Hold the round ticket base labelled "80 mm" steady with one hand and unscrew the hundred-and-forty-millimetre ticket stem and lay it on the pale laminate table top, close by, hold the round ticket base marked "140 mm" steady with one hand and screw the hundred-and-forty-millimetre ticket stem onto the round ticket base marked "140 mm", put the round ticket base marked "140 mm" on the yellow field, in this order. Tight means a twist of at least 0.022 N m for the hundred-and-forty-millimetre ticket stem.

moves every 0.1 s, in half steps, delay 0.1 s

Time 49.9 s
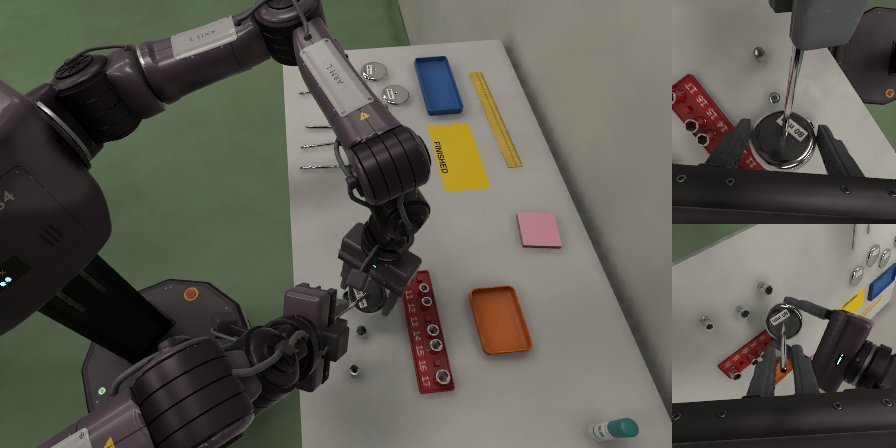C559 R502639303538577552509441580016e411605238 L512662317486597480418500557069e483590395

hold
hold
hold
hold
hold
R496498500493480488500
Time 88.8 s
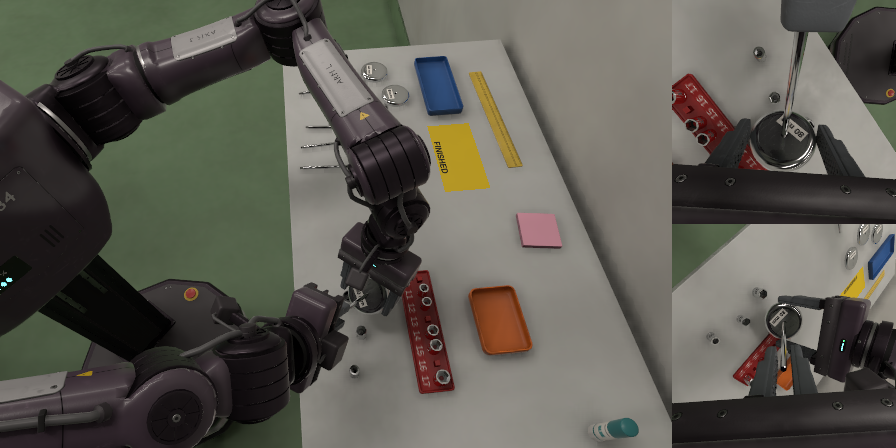C559 R502638303538576552530436571016e401558252 L512662317486597480418500557069e483590395

R497500499503506503500
R497500499516534524500
R496498500532564545500
R496498500537578554500
R496500500538580556500
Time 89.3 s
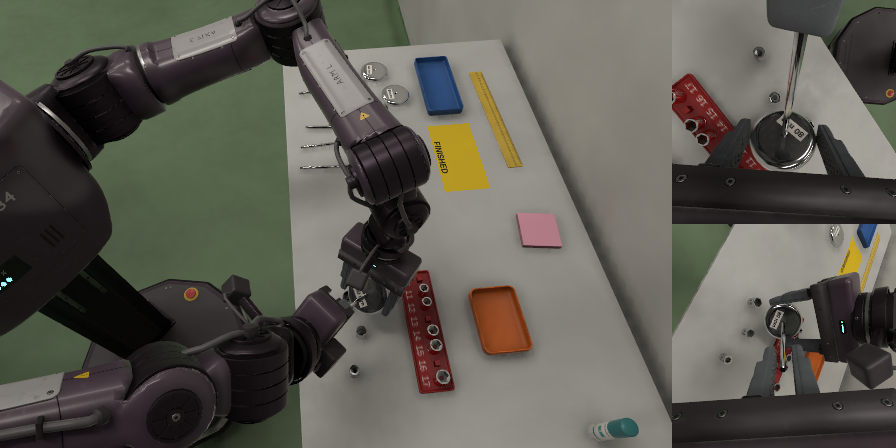C559 R502638303538576552571440537016e401561247 L512662317486597480418500557069e483590395

R497498499538580556500
R497498499538580556500
R496498500538580556500
R496498500538580556500
R497498499537580554500
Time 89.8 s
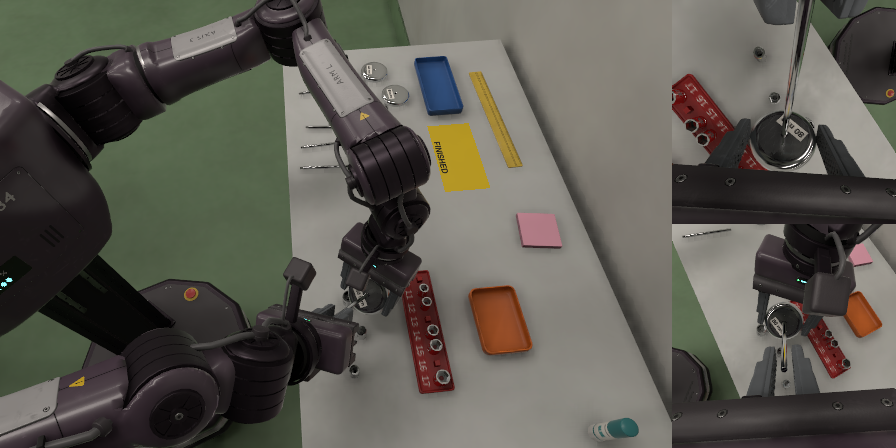C559 R502638303537577552588488455016e402569240 L512662317486597480418500557069e483590395

R497498499537580554500
R496498502538580556500
R496500502538580556500
R496500500538580556500
R496498500538580556500
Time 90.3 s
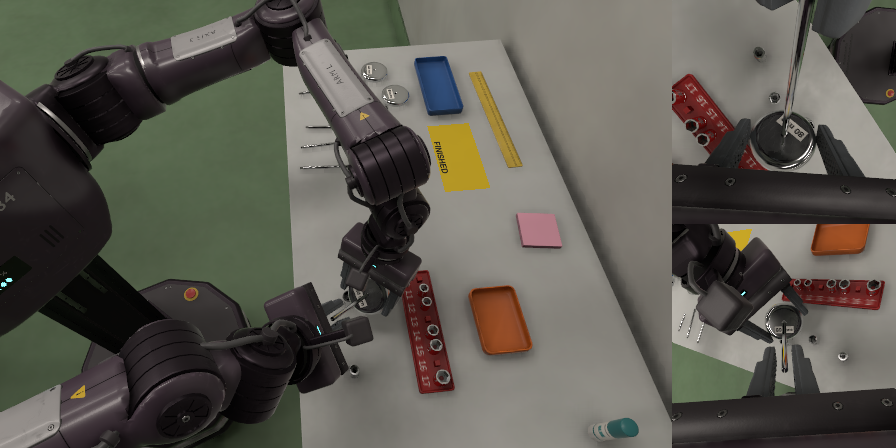C559 R502638303537577552523547415016e404579236 L512662317486597480418500557069e483590395

R497498499538580556500e510530498
R496498500538580556500
R496498502538580556500
R496498502538580556500
R496500500538580556500
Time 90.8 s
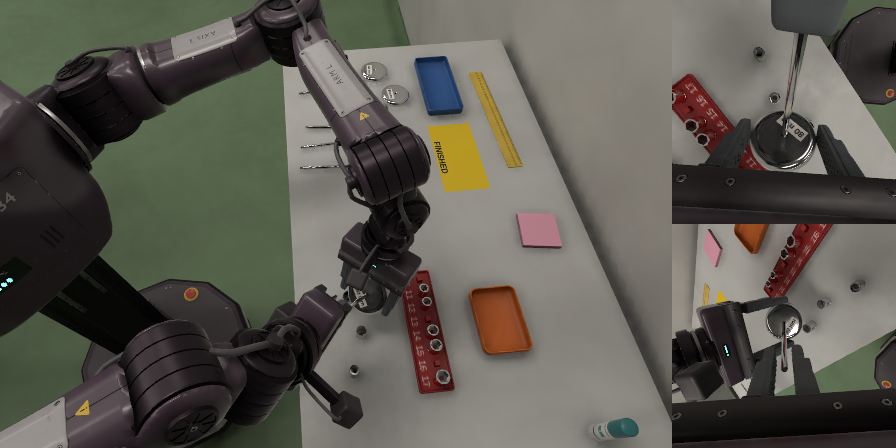C559 R502638303537576553436562455016e406588235 L512662317486597480418500557069e483590395

R497498499538580556500
R497498499538580556500
R496498502537578554500
R496500500538580556500
R496500500538580556500e511526511
